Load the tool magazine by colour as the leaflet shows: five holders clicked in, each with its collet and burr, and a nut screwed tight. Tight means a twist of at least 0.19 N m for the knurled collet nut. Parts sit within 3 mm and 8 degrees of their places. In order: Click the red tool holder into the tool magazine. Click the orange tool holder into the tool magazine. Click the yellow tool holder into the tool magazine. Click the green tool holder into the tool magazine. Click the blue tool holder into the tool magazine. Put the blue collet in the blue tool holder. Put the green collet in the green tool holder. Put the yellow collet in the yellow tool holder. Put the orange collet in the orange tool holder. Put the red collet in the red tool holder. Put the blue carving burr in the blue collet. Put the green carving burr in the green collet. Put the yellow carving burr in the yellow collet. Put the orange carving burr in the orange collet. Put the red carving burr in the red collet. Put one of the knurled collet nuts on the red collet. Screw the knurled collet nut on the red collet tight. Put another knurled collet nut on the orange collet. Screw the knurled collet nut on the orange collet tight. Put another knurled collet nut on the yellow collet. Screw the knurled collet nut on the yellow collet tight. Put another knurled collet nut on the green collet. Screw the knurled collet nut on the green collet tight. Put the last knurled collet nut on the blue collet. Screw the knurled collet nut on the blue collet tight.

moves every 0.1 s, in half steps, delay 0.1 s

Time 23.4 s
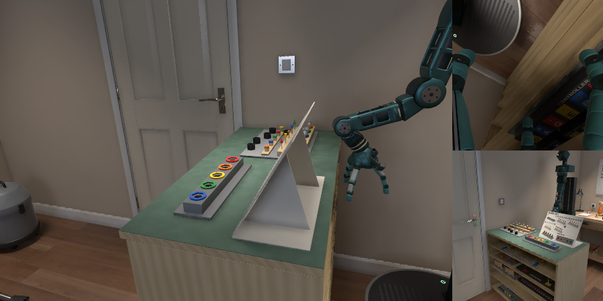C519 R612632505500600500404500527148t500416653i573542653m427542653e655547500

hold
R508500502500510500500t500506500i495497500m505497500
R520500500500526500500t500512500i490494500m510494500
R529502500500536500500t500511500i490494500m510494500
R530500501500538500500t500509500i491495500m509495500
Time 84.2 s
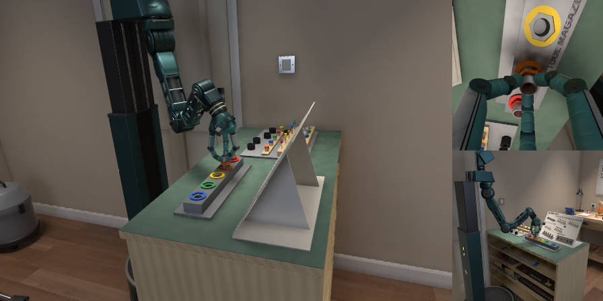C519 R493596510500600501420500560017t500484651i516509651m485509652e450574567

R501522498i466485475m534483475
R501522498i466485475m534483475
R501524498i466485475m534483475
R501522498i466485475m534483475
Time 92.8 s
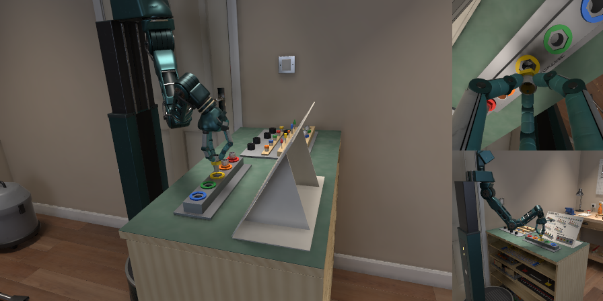C519 R486587493500600500400500509017t500484652i515509651m484509652e449564548

R502524501500498500500
R502530501
R500530500
R500526500
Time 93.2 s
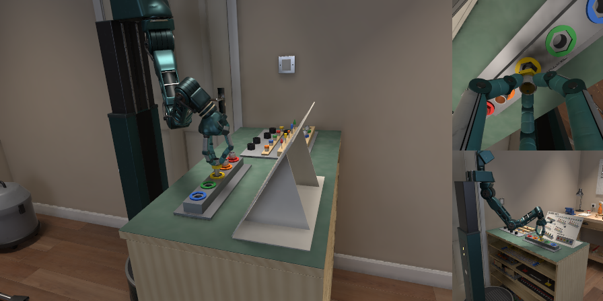C519 R486591493500600500400500509017t500484652i515509651m484509652e449565549

R500524500
R499522502
R499524502
R500522500
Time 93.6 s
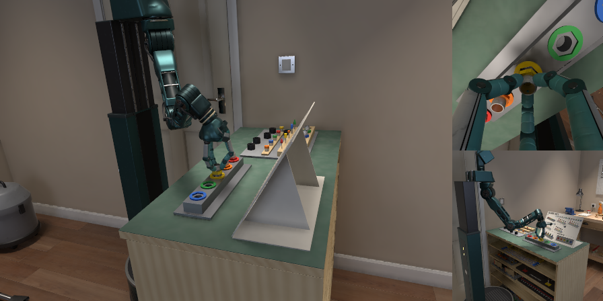C519 R486596493500600500400500509017t500484652i515509651m485509651e449566551

R500524500
R499526502
R500522500
hold
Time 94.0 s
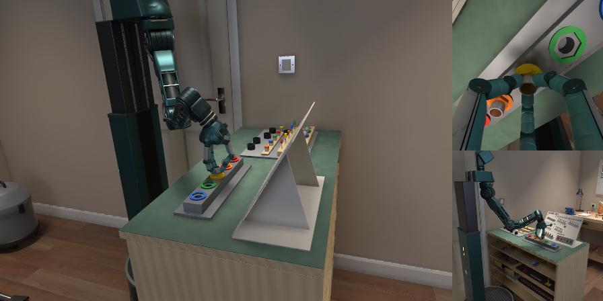C519 R486599493500600499400500509017t500484651i515509651m485509651e448567551

hold
R500506500
R500500500
R500496500
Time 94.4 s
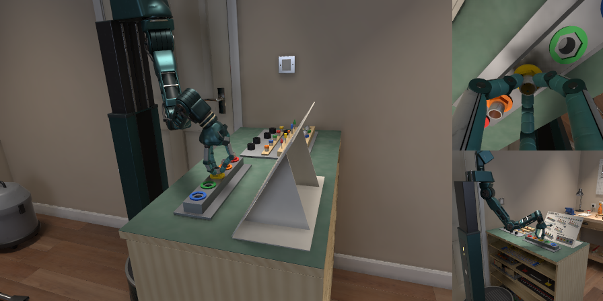C519 R486599493500600499400500509017t500484651i515509651m485509651e448567552

R500492500
hold
R500492500t500526484m532480475
Rm532480475
Rm532480475
Rt500520489i475485483m525484483
R502492501t500507497i491495496m509494496
R502490501t500499500i501500500m499500500
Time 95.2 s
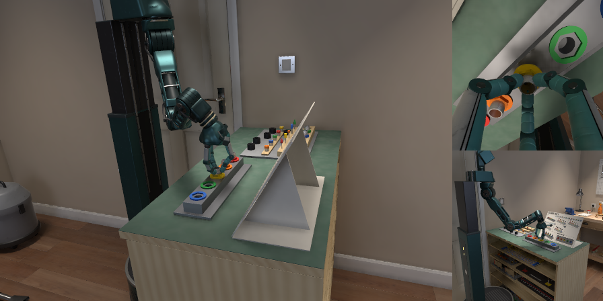C519 R486599493500600500400500509018t500484652i515509651m484509652e448567551

R500488500t500499500
R500486500t500499499i501501499m499500499
R501476503t500498499i501501499m500500499
R506464507t500494500i505503500m496502499
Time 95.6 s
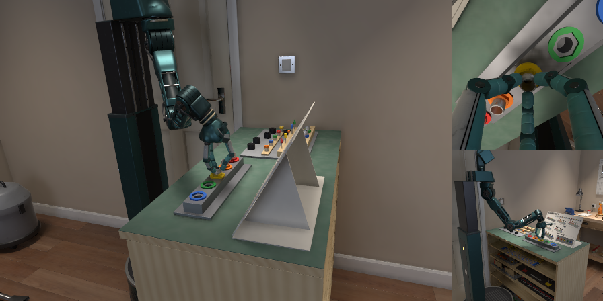C519 R486596493500600499400500509022t500482652i517510652m482511652e448566551

R519466525502498501500t500489501i509505501m492505500
R537474544502496501500
R554484563500494500500m495503501
R569488574500494500500t500498500
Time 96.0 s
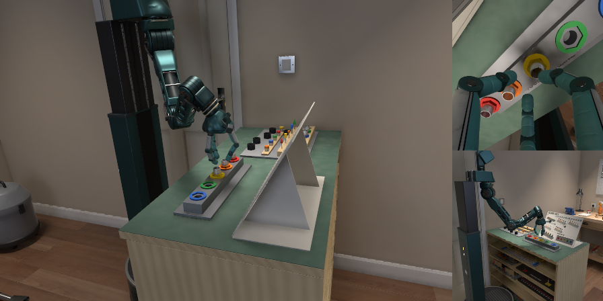C519 R490590497500600500400500507039t500472652i524514652m476514652e451566551

R573492581500494500500t500499500
R573494581500494500500t500499500
R573498581503494499500
R573498581503492499500
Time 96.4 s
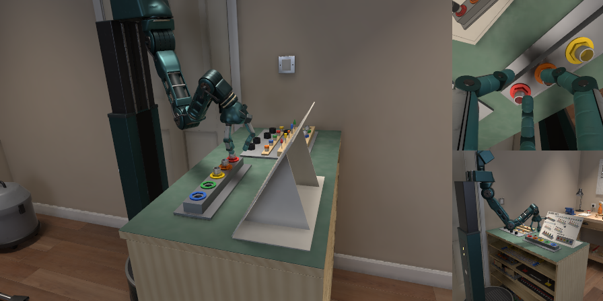C519 R505588514500600499400500503043t500470652i526515652m474515653e458568559

R573498581500492500500
R573500581500494500500
R573500581500494500500
R573500581500494500500
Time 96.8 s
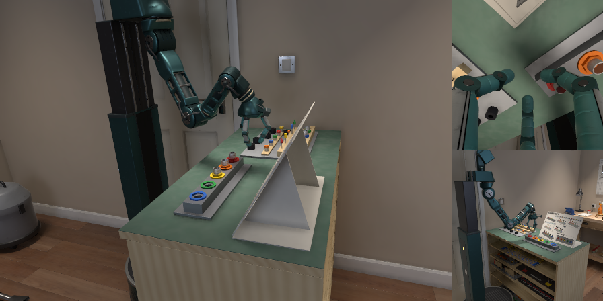C519 R521587531500600500400500498043t500470652i526515652m474515653e465569566

R573500581501494498500
R573500581501492498500
R573500581501492498500
R573500581500494500500
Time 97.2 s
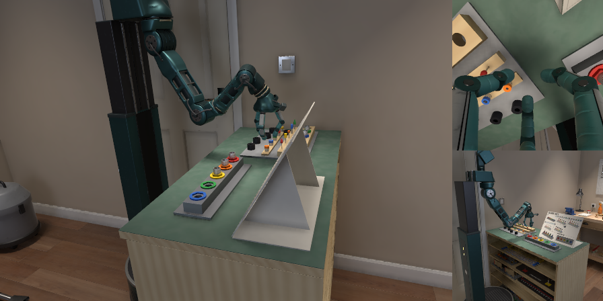C519 R537587548500600500400500493043t500470652i526515652m474515653e473568573

R573498579500494500500
R573498581501492498500
R573498581501492498500
R573500581501494498500
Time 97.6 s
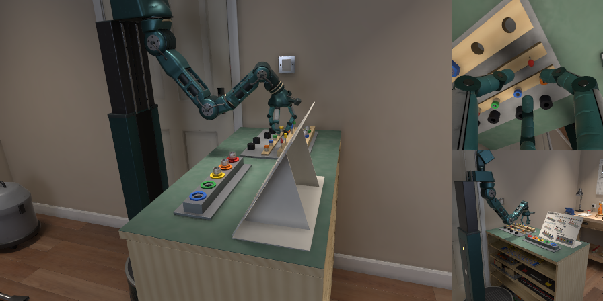C519 R552587565499600500401499487043t500470652i526515652m474515653e482564580

R571500580501494498500
R571500580501494498500
R573498581499494497500
R573498579499492497500
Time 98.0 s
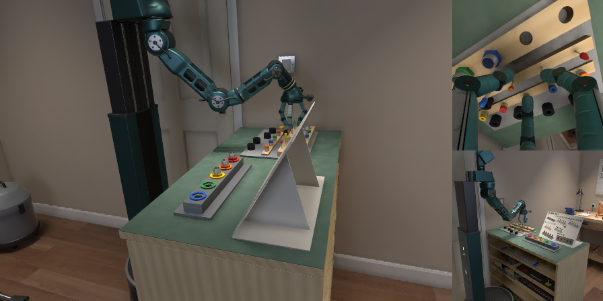C519 R568587582499600500401499483043t500470652i526515652m474515653e491557588

R572498578501492498500
R567500574501494498500
R555500561501496498500
R542498546501496498500
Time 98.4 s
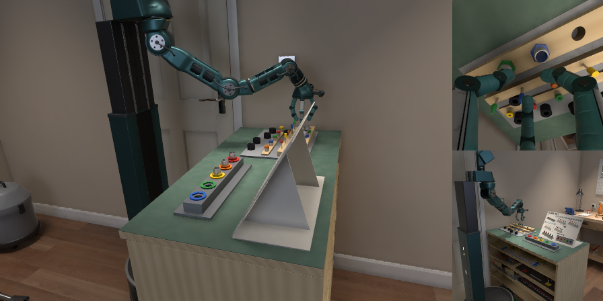C519 R583587598499600500403499478043t500470652i526515652m474515653e502546595

R524498524
hold
hold
hold
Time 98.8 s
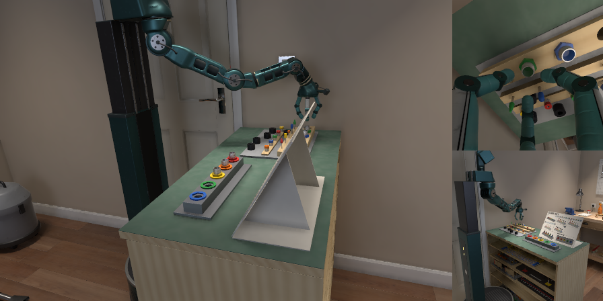C519 R589587605500600500403500476043t500470652i526515652m474515653e506539599

R500500500
R500504500t500503500i498499500m503499500
R500522500t500505500i496497500m504497500
R500540500
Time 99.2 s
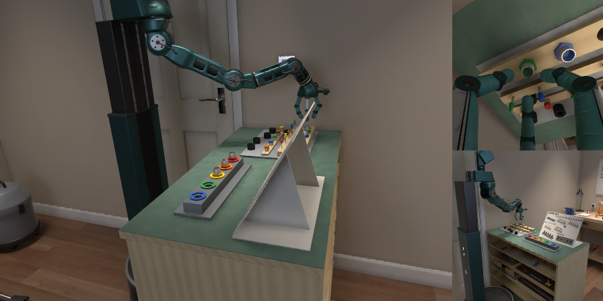C519 R589587605500600500403500476042t500470652i525515652m474515653e506539599

R498548499t500505500i496497500m505497500
R500544500t500505500i496497500m505497500
R500534500t500505500i496497500m505497500
R500520500t500505500i496497500m505497500
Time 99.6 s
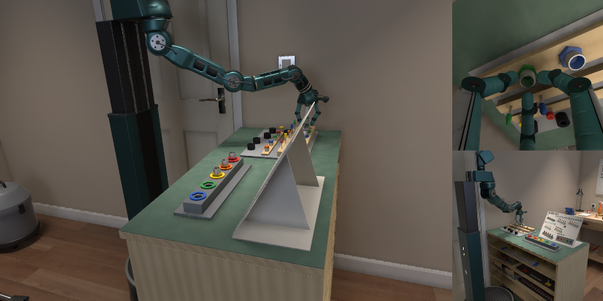C519 R588596605500600500403500476030t500477652i520512653m480512653e505540599

R500510500t500505500i495497500m505497500
Rt500505500i495497500m501500500
Rt500505498i493496497m508496496
Rt500515492i480489487m521488487
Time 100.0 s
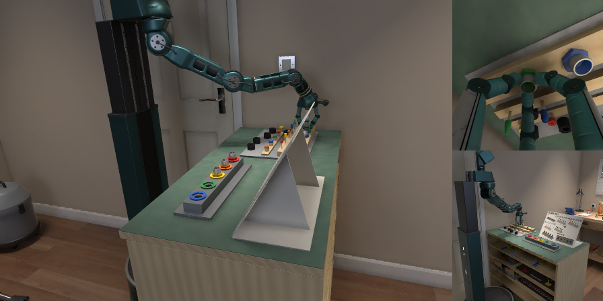C519 R589599605500600500403500476022t500482653i517510653m483510653e505540599

Rt500524485i470483477m531482477
Rt500519489i476486483m525485483
Ri477487485
Rt500518490
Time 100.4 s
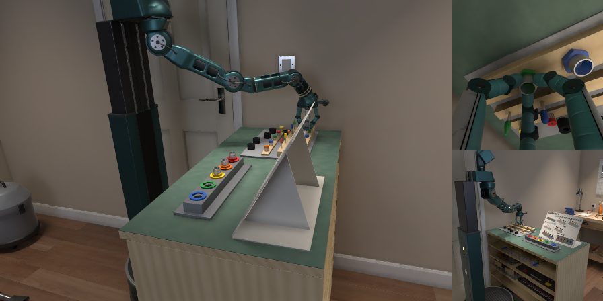C519 R589599605500600500403500476018t500483652i515509652m485509652e505541599

R500496500
R500478500
R498456499
R494440495
R486436487t500520489i475486483m526485482
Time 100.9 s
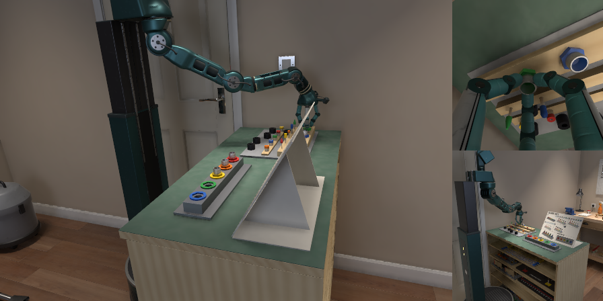C519 R589595605500600500403500476018t500483652i515509652m485509652e505541599

R466440464t500522487i472484479m529483479
R448446442t500525485i469483476m532481476
R433458426t500526484i468482475m533481474
R429468420
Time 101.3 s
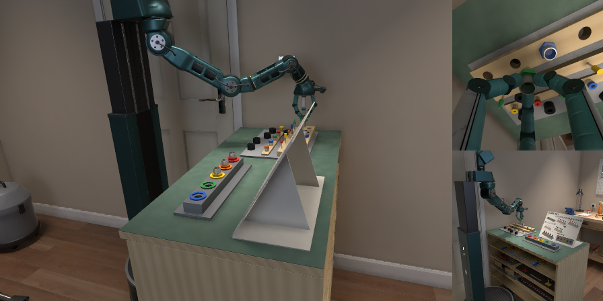C519 R582583598501600500403501476018t500483651i515509652m485509652e502546595

R427480415
R428486413
R429492411
R432494410
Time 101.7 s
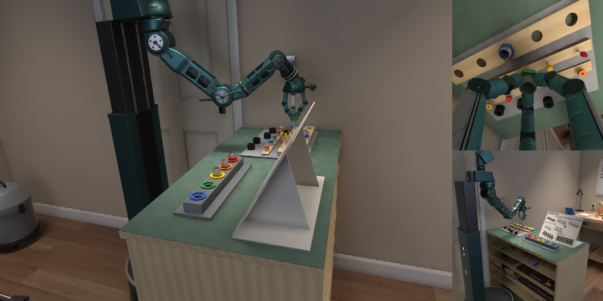C519 R567578581501600500403501476018t500483651i515509652m485509652e494555586

R434498409
R435502408499498502500
R435506408
R438506407
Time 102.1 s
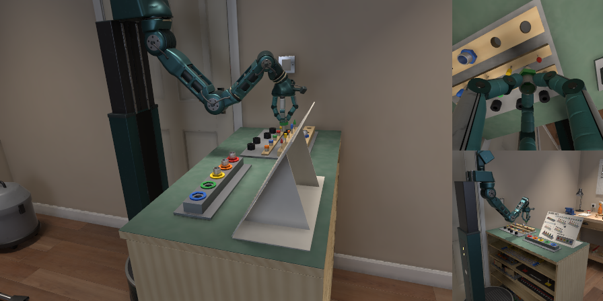C519 R553577562501600500403501476018t500483651i515509652m485509652e486559576

R440508407
R440508407
R437508408
R437506408
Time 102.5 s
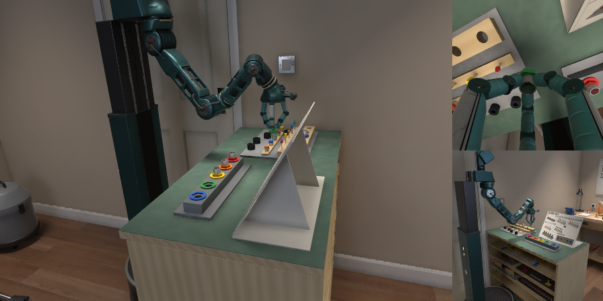C519 R540579542501600500403501475018t500483651i515509652m485509652e478562566

R436506410
R436506410
R436506410
R434506409
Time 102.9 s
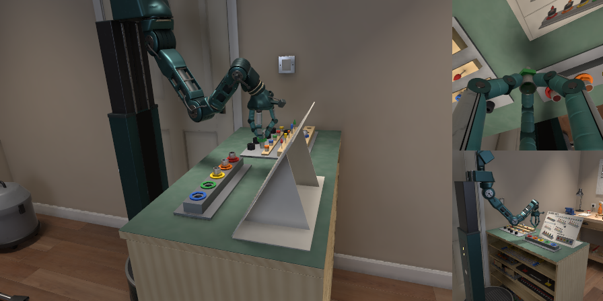C519 R526581523500600500403500475018t500483651i515509652m485509652e471561557

R433506411
R433506413
R432506415
R429508416
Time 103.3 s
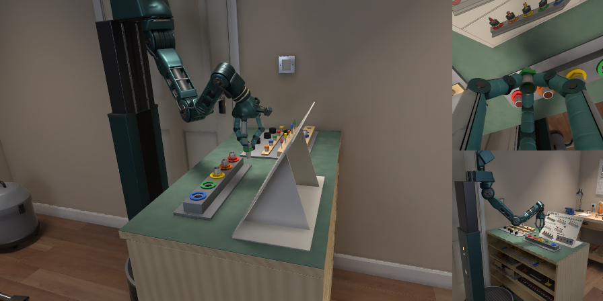C519 R512582504500600500403500475018t500483651i515509652m485509652e464558547

R426510419
R421510423
R418510430
R418512439
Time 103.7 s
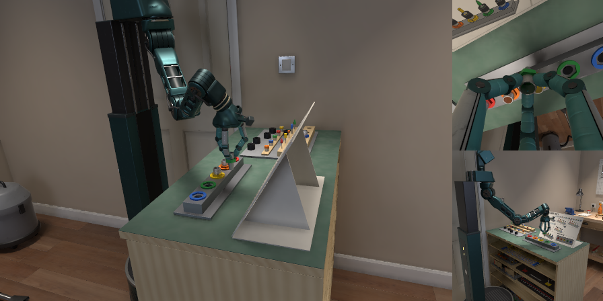C519 R496585486500600500403500475018t500483651i515509652m485509652e456554538

R429510453
R444508469
R467502485
hold
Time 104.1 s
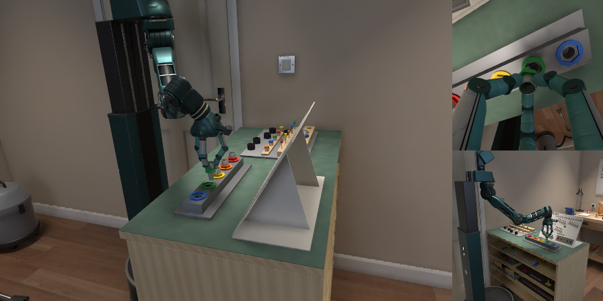C519 R481587476500600500403501475018t500483651i515509652m485509652e448550532

hold
hold
hold
hold
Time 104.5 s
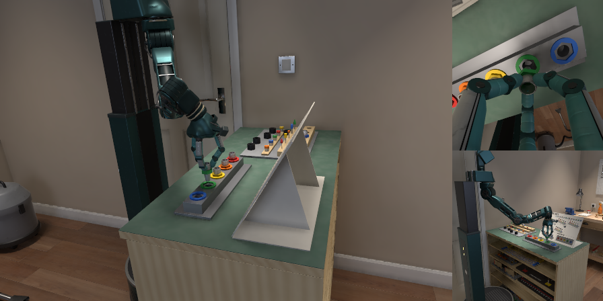C519 R479587475500600500403500475018t500483651i515509652m485509652e447550532

R500512500500494500500i468483475m532481475
R503524499500488500500i468483475m532481475
R503530499502490501500i467483475m532481475
R502528501500494500500i467483475m532481475
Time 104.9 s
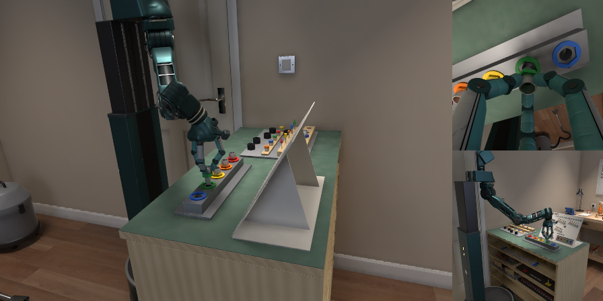C519 R480591475500600500405500470018t500484651i515509652m485509652e448550532

R499526502i467483475m532481475
R499524502i467483475m532481475
R498520499i467483475m532481475
R500518500i467483475m532481475
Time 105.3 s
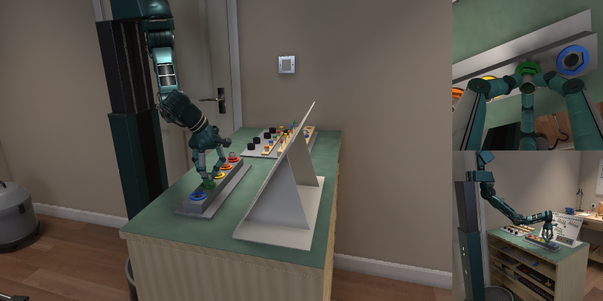C519 R480596475500600500405500469018t500483651i515509652m485509652e448551533

R500516500i467483474m532481475
R500522500i467483475
R500522500i467483475
R502520501i468483475m532481476
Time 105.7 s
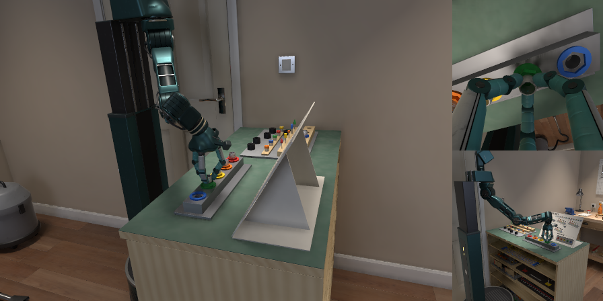C519 R479598475500600500405500469017t500484651i515508652m485509651e447551533

R502516501i468483475m532481476
Ri468483475m532481476
R500506500502500501500i468483475m532481476
R500500500i468483475m532481476
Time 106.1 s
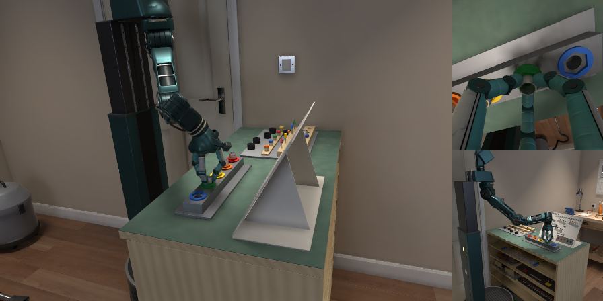C519 R479599475500600500405500469017t500484651i515508651m485509652e447551533

R502496501i467483475
R502492501i468483475
Ri467483475m532481475
Ri467483475m532481475
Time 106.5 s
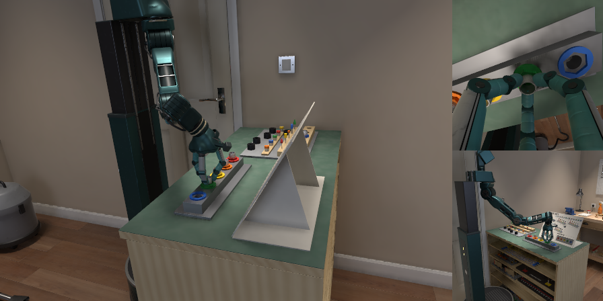C519 R479599475500600501405500469017t500484651i515508652m485509652e447551533

Ri467483475m532481475
Ri467483475m532481475
Rt500519489i474487482m526485483
R500492500t500507497i490495496m509494496
R500490500t500499500i501500500m499500500
R502488501t500499500
R502486501t500499499i501501499m499500499
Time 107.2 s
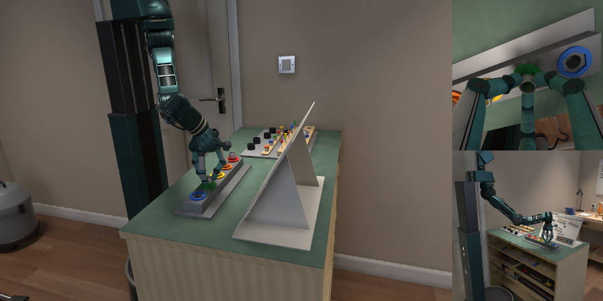C519 R479598475500600500405500469022t500482652i516509653m483510653e447551533

R501476503t500498499i501501499m500500499
R504464506t500494500i505503500m496502499
R518466522t500490501i509505500m492505500
R537476544t500491501
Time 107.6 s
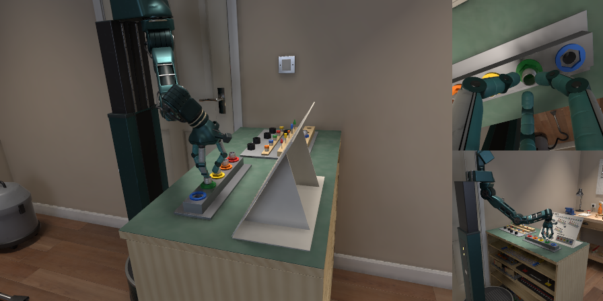C519 R480591476500600500405500469028t500478651i519511652m480511652e448550532

R556484564i505503501
R568488576
R572492582
R572496582
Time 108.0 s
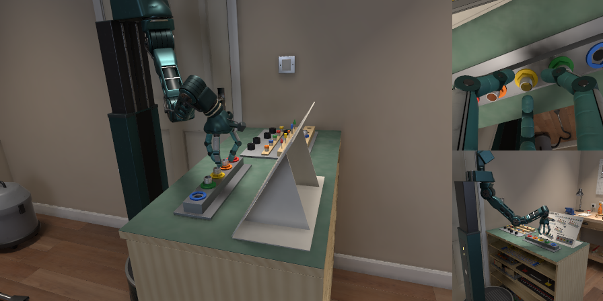C519 R493588490500600500405500469043t500470652i526515653m474515652e453556539

R573498581
R573498581
R573498581
R573498581
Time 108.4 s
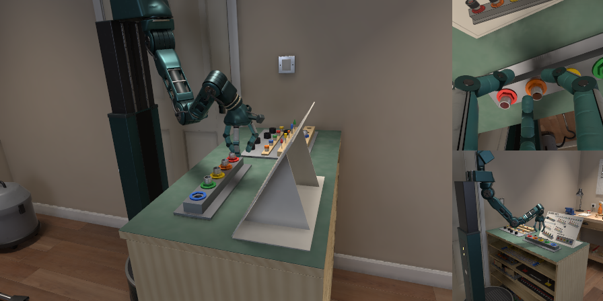C519 R508587507500600500405500469043t500470652i526515653m474515652e460562549

R573500581
R573500581
R573500579
R573500579
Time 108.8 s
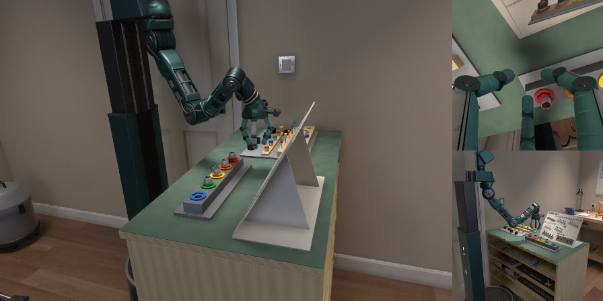C519 R524587524500600500405500469043t500470652i526515653m474515652e467564558

R573500581
R573500581
R573500581
R573500581
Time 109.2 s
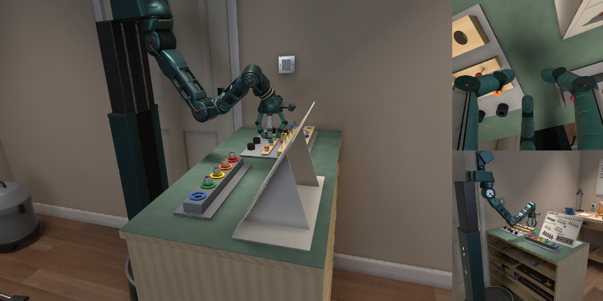C519 R539587541500600500405500469043t500470652i526515653m474515652e475564566

R573498581
R573498579
R572500578
R573500581
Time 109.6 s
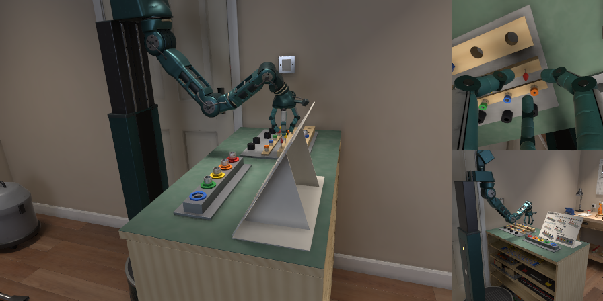C519 R555587558499600500405499469043t500470652i526515653m474515652e484561574

R573500581
R573498581
R572498578499500497500
R567498574
